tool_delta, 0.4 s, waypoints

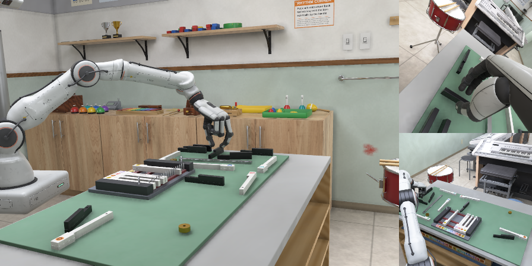R 64 326 1621, 0 100 0, 90 0 -43, 27, tips 21 43 177, 34 90 178, 8 91 177, -14 57 94, -30 55 85. Base. Camera 387, -1 17 99, 100 4 0

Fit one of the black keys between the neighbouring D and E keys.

R501500516500500500487t500507500i500492500m500493500r500500500l500500500
